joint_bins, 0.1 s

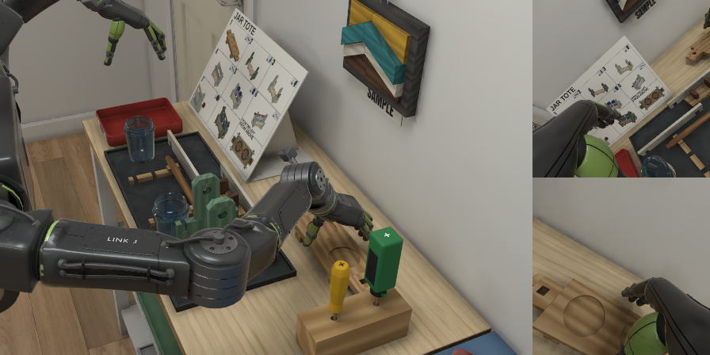R joints 84 25 -92 71 -117 52 -125, 649 -78 61, -2 17 -99, 100 7 0, 96, tips 15 -12 123, 21 106 124, 4 106 125, -13 107 122, -28 104 102. L joints 5 89 35 127 91 -94 36, 349 367 291, 0 0 -100, -100 0 0, 96, tips 15 12 123, 21 -106 124, 4 -106 125, -13 -107 122, -28 -104 102. Torso joints 380. Base. Camera 167 -993 916, 28 77 -57, 94 -33 2

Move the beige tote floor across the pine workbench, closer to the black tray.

126 128 127 127 126 126 129 255 128 128 128 128 128 128 128 128 128 128 128 128 128 128 128 128 128 128 128 128 128 128 255 128 128 128 128 128 128 128 128 128 128 128 128 128 128 128 128 128 128 128
